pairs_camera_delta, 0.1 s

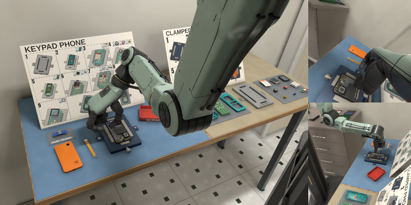R -167 93 911, -1 84 55, -90 24 -37, 7, tips 22 38 128, 24 75 130, 8 52 89, -13 49 80. Camera 682, 7 -80 -60

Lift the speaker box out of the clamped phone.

position x=+45 y=+1 z=+9 rotation rx=+3.0 ry=+0.0 rz=+2.5 grip=+1 thumb thumb_x=+0 thumb_y=+0 thumb_z=+0 index index_x=+0 index_y=+0 index_z=+0 middle middle_x=+0 middle_y=+0 middle_z=-1 ring ring_x=+0 ring_y=+0 ring_z=+0
